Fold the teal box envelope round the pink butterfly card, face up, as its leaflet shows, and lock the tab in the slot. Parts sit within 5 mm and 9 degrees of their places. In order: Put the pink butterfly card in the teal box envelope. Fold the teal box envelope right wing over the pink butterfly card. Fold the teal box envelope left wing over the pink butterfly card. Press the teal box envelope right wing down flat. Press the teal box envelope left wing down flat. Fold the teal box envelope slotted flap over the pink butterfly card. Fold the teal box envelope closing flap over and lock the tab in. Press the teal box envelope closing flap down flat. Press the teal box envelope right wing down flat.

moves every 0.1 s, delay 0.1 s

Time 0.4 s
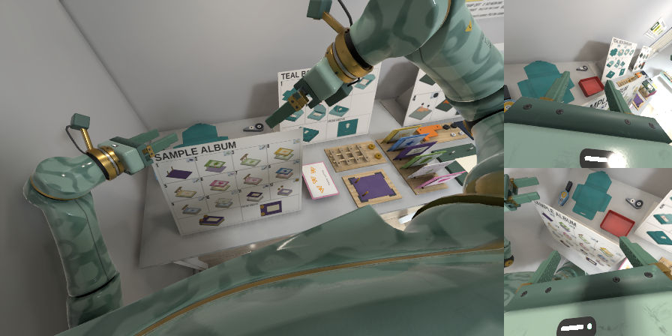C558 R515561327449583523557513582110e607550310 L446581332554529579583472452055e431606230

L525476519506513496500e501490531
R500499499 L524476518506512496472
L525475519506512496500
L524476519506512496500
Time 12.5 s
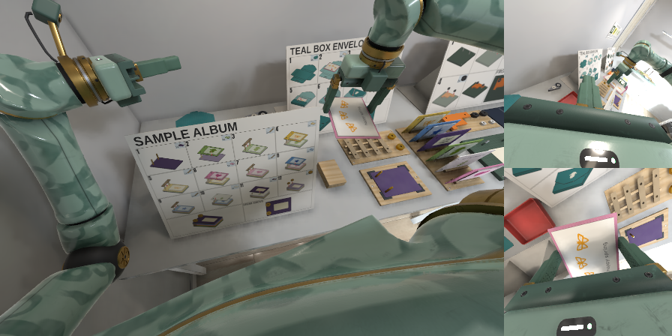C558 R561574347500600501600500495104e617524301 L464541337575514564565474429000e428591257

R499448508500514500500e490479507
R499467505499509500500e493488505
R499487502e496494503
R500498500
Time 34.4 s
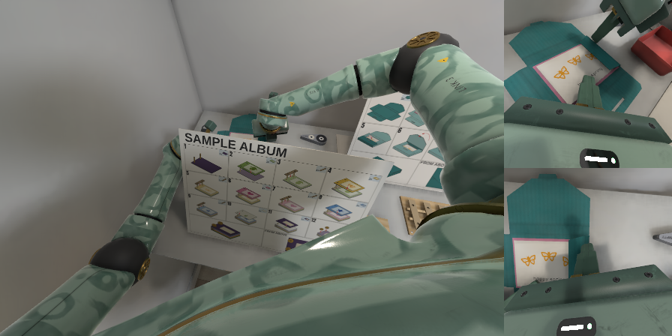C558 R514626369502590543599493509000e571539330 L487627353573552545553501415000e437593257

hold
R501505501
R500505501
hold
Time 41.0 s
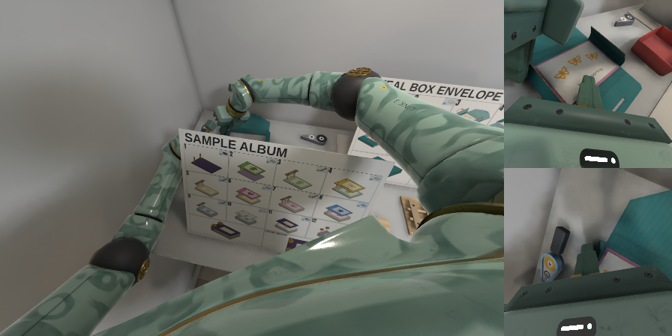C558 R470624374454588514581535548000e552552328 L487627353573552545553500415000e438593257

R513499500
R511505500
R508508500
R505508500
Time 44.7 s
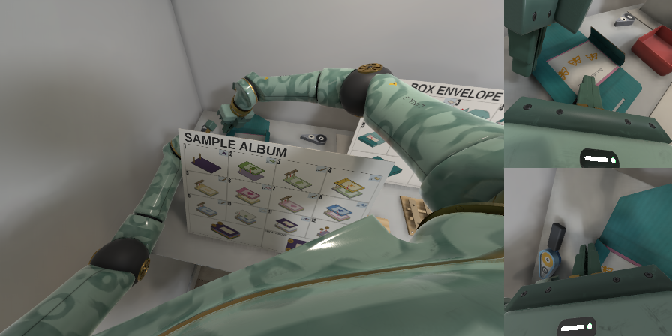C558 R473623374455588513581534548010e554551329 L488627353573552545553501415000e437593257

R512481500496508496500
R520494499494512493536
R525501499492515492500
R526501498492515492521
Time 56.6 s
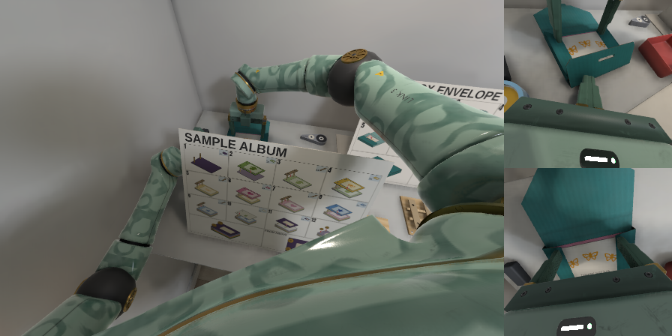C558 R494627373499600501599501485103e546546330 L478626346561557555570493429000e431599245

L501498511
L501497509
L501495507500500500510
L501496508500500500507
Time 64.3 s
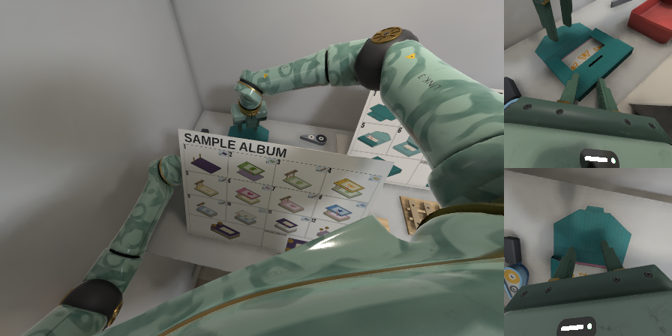C558 R494622375492596527597502523047e556538331 L479625340561555557551528418033e426601240

R502501523512485502485
R502500522512485502500
R502500522512485502489
R502501521512485501500
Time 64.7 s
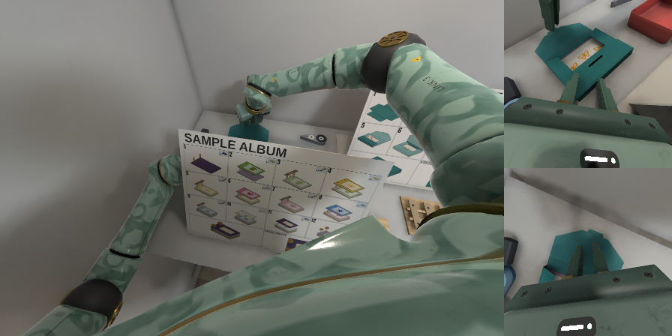C558 R495622385482589542589497546005e561540331 L479625340561555557551528418033e426601239

R502502521511486501495
R501505518508489501500
R501509515505494501500
R501512512502497501500
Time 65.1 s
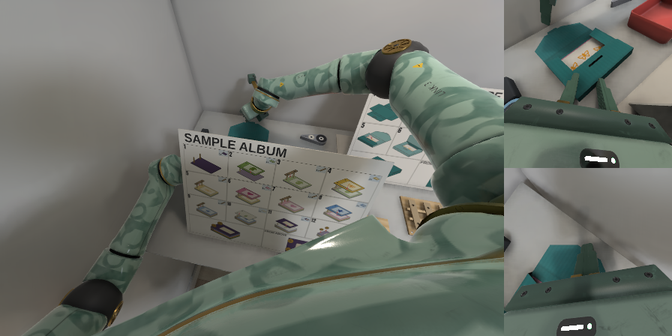C558 R496623393473583549579491560000e562544330 L479625340561555557551528418033e426601239

R501514510
R501511507
R501508503
R500506501
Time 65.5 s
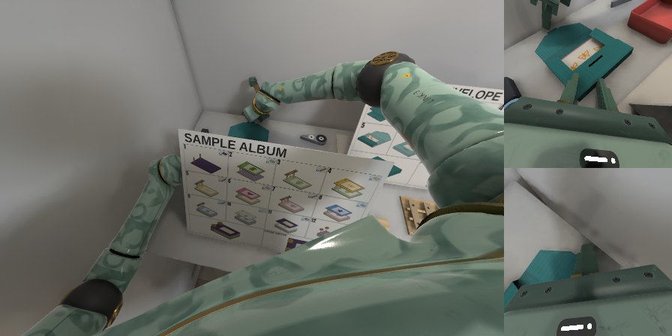C558 R497628397471582549578490561000e560547329 L479625340561555557551528418033e426601239

R500506500
R500507500 L500512499
hold
hold
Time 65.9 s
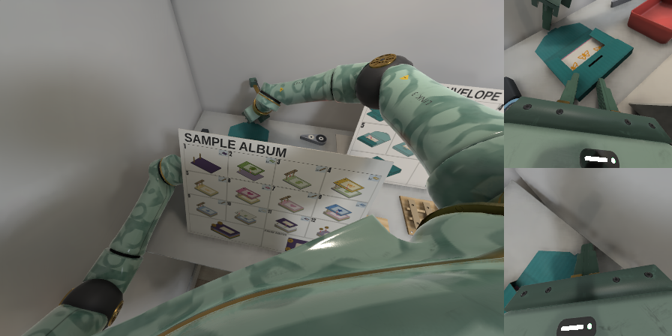C558 R497628397471581550578490561000e560548330 L479625341561555557551528418034e426601240

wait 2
R500503500
R500500500
R499500498
R498501496
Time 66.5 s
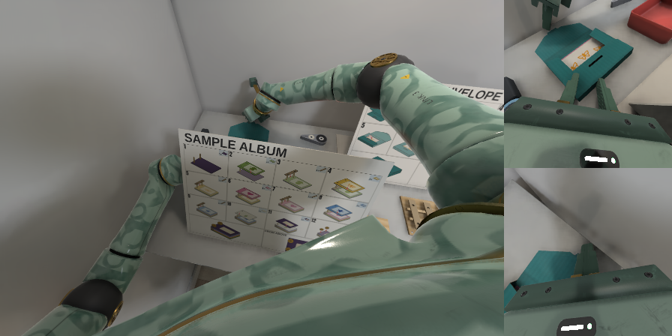C558 R497627396471582550578490561000e561547329 L479625341561555557550528418033e426601240

R498502496
R499502497
R499502498500500500500
hold
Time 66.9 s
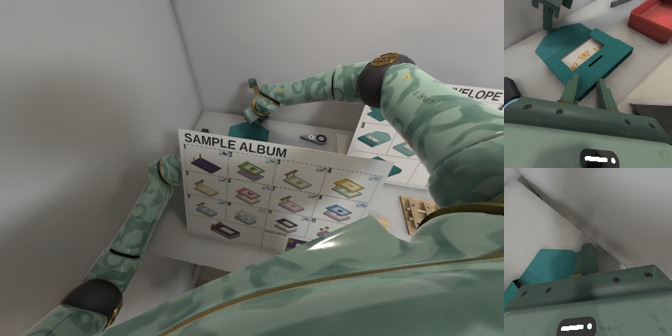C558 R496628395471582550579490561000e561547329 L479625340561555557550528418033e426601240

hold
R499500498e500495501
R499497497
R499495496
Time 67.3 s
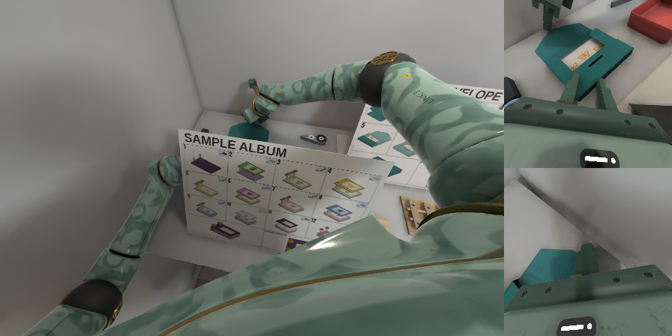C558 R496627395471581550579490561000e561547329 L479625340561555557551528418033e426601239

R499495496
R499497495
R498499493
R498502494
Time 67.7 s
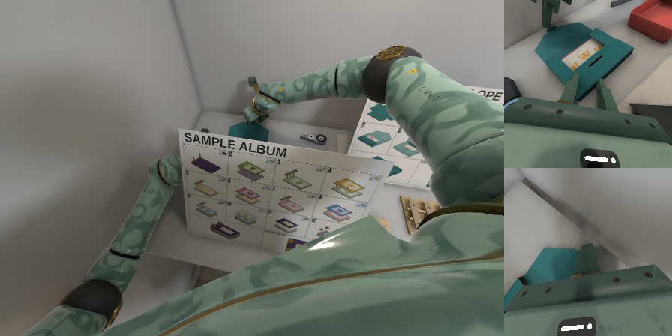C558 R496625393472582550579490561000e562544330 L479625340561555557550528418033e426601240

R499505496
R499507498
R499507500
R500505504
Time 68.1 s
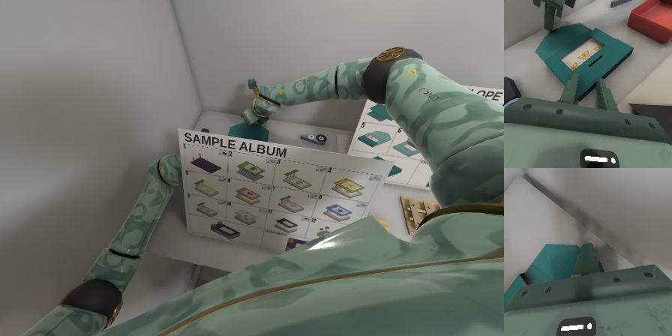C558 R496627392471582550578490561000e562545330 L479625341561555557551528418034e426601240

R501502508
R501501507
hold
R500500502
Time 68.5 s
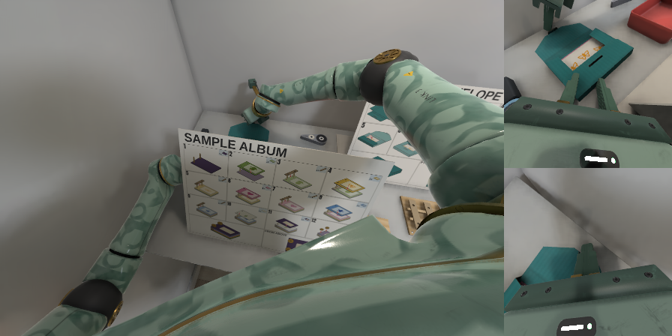C558 R496627394471582550578490561000e561546330 L479625340561555557550528418033e426601240

hold
hold
hold
hold
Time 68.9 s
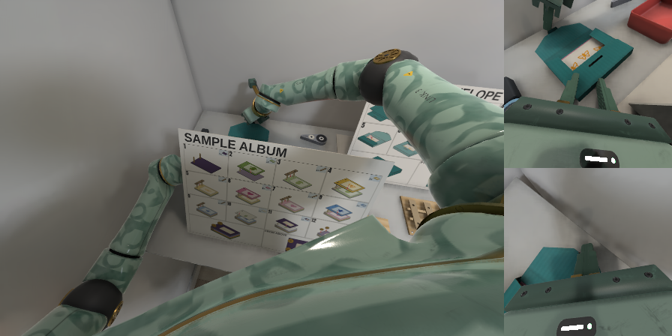C558 R496627394471582550578490561000e561546330 L479625340561555557550528418033e426601240

hold
hold
R500502500
R501503498
R500503497
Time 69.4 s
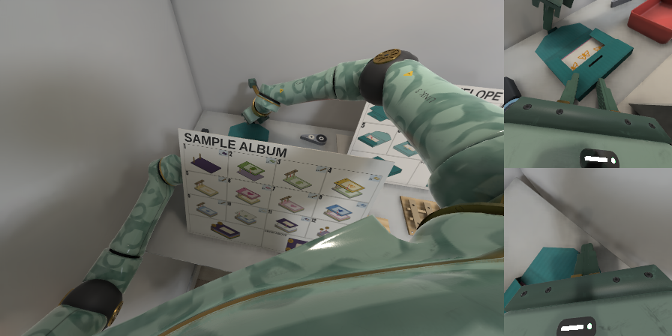C558 R496627394471582550578490561000e562546330 L479625340561555557550528418033e426601240

R500502497
R499498498500499500500
R499495498499497501500
R499490498499494502500
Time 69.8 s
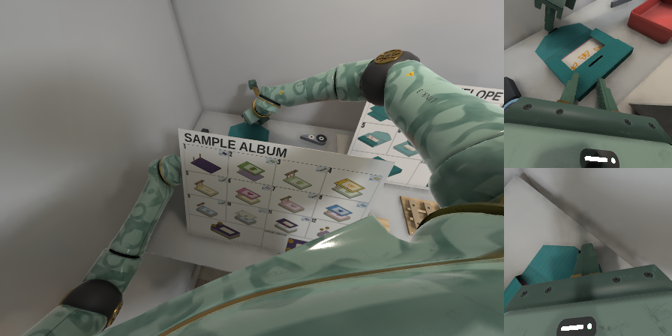C558 R496627393471582550578490561000e562546330 L479625340561555557550528418033e426601239

R499487497499491502500
R498484496499489502500
R497482494498488503500
R497480490498486503500
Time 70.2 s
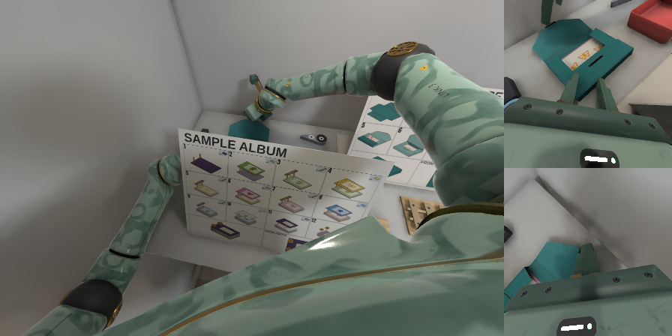C558 R496621392462581545570493571000e568541330 L479625340561555557550528418033e426601239

R496479487499485503500
R496482483499484503500
R496484480499484504500
R496488477499484504500
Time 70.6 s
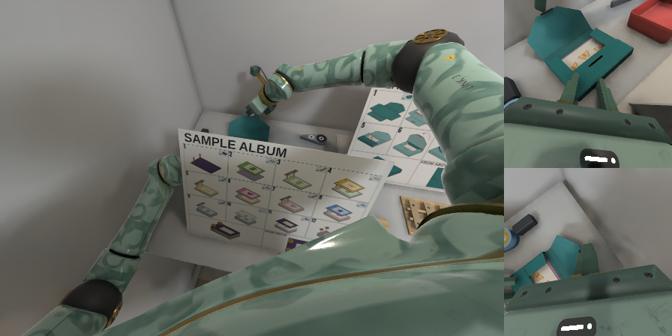C558 R495612386450579535553496585000e575538329 L479625340561555557550528418034e426601239

R496492476499484503500
R497497474499483503500
R499501473499483503500
R502508473499487502500
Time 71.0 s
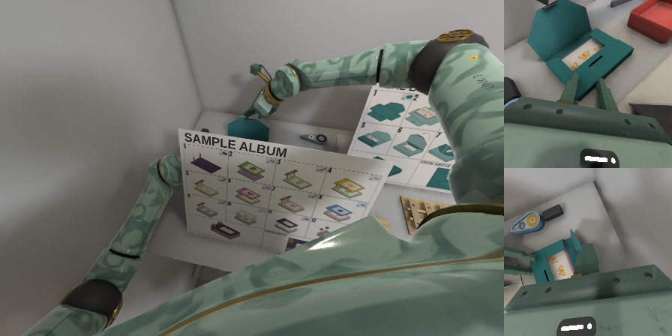C558 R493608378441577524535498594000e580538327 L479625340561555557550528418034e426601240

R504514475498491501500
R503514480499495501500
R503515483e505501497
R503511490
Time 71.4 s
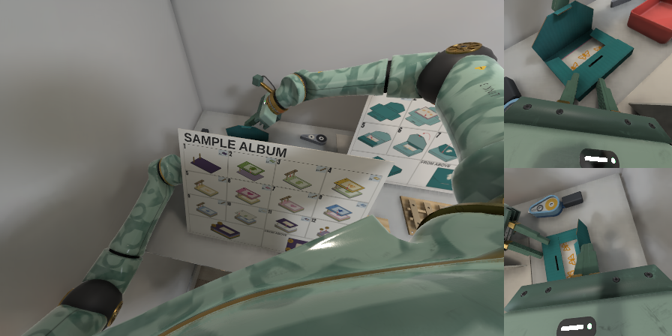C558 R494612367436575515522500598000e585542325 L479625340561555557550528418034e426601240

hold
hold
R500501501
hold
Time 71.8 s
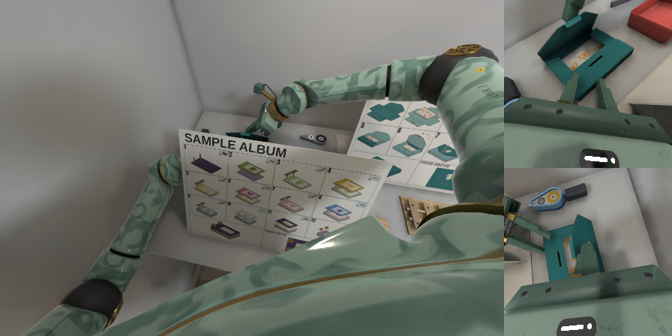C558 R494615365436575514522500598000e586542325 L479626341561555557550528418034e426601240

hold
L499512497
L499512495
hold
L499512495
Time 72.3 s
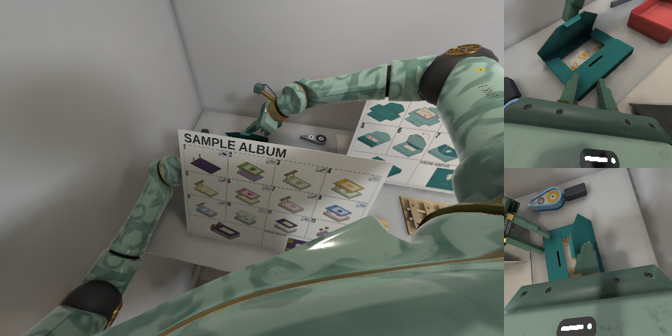C558 R494615365436575514522500598000e585542324 L479626340561555557551528418034e425601239

hold
hold
hold
R506507503 L500512497
R512514506 L500512498
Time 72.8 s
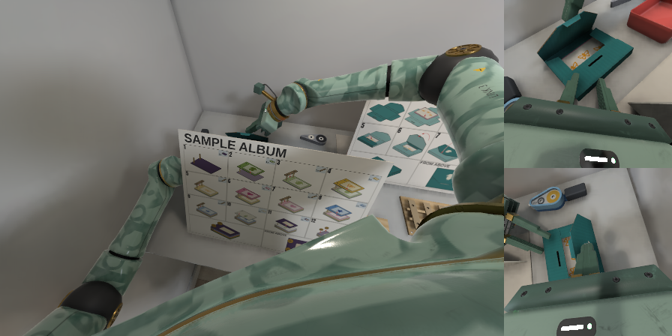C558 R494615365436575514522500598000e585542325 L479626340561555557551528419034e425601239

R516518507 L500512499
R516517507 L500512500
R514518508
R511519510
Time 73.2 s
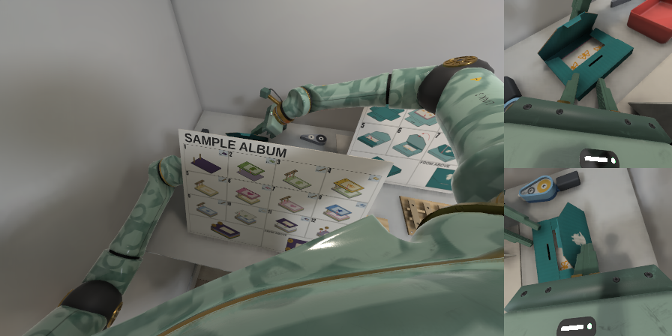C558 R500621367436575514522500598000e588546323 L479626340561555557551528418033e426601239

R507518510
R504515509
R502510504
R500504500
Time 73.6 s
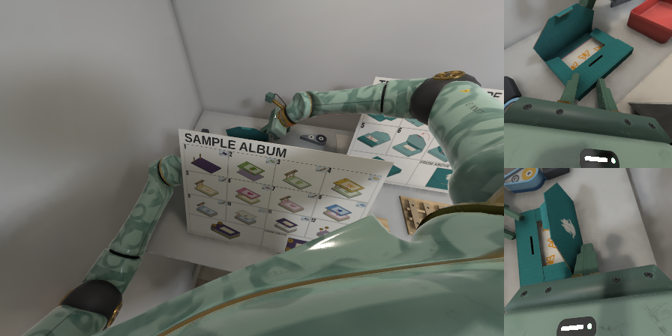C558 R504627371436575514522500598000e587552322 L479626340561555557551528418033e426601239

R499499497
R499496497
R498495496
R498494495
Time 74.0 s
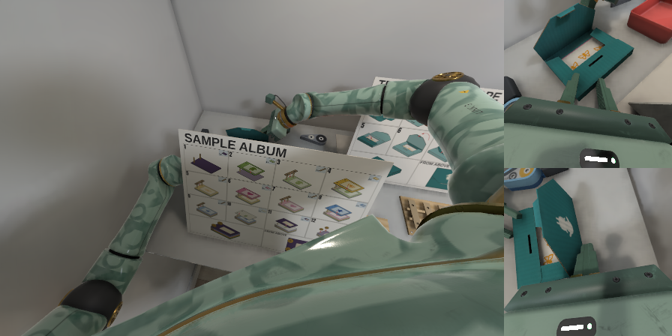C558 R504627370436575515522500598000e587551322 L479626340561555557551528418033e425601239

R497494494
R496496493
R496498491
R496499491
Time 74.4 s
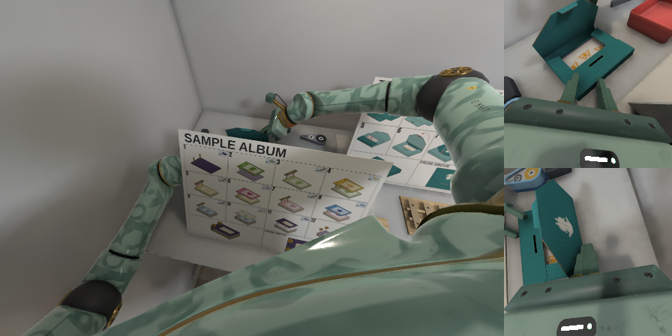C558 R504625369436576516522499597000e589548322 L478626340561555557551528418033e425601239

R496497493
R496494495498499500521
R491494495498500500500
R485496493497500501531
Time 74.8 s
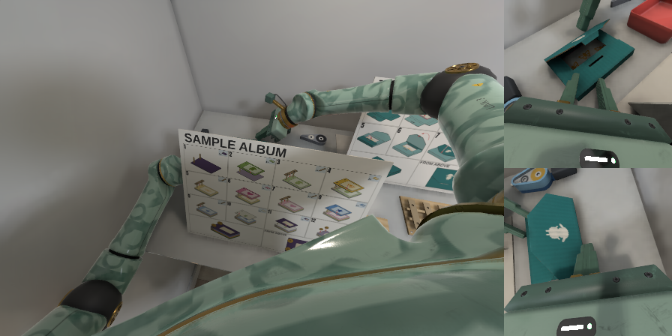C558 R503623366436576515522500598012e589547322 L478626340561555557551528418033e425601239

R483499493496500501500
R484500494496500501520
R484500494496500501500
R485500493495500501500
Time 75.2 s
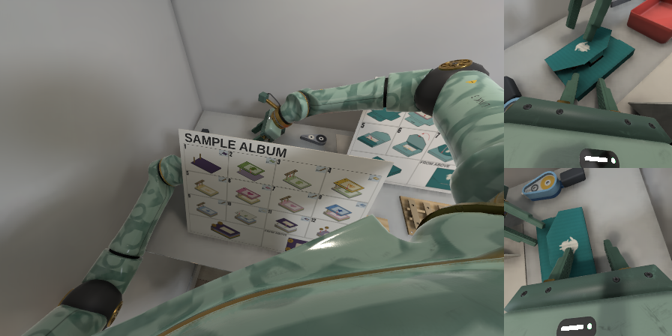C558 R497622363436576511522505597063e585547324 L479626340561555557551528418033e426601239

R490502495492500501500
R496504497489500501500
R499504498492500501500
R500503498
